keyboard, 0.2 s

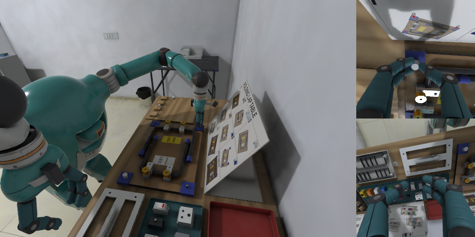R -230 325 186, 1 100 0, 30 0 95, 28, tips 0 -23 146, 12 22 146, -12 22 147. L 88 517 732, 0 100 0, -20 0 -98, 8, tips 0 15 145, 12 -10 146, -12 -11 147. Base. Camera 563, -2 55 83, 100 4 0

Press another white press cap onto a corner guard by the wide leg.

L> f3 x8 thumb 0 -10 -5 index 0 8 -3 middle 0 8 -4
